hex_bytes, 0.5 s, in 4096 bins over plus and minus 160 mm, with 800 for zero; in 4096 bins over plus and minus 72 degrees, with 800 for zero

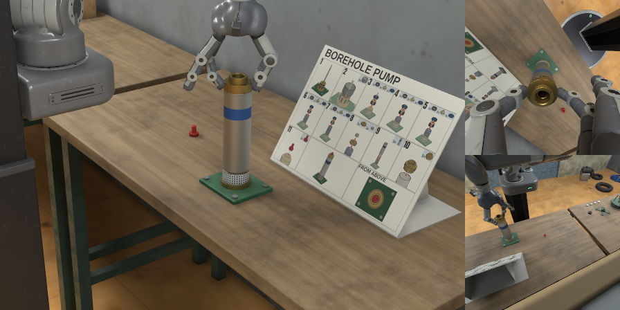R 22 551 1491, 0 100 0, -99 0 12, 53, tips 0 -39 176, 30 99 175, 0 37 178, -30 103 173. Base. Camera 806, 1 44 90, 100 -2 0

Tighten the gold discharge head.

80D7FF7FD7FA7FE71D9BB8006C584A8008008008009C18828007C3837800800800
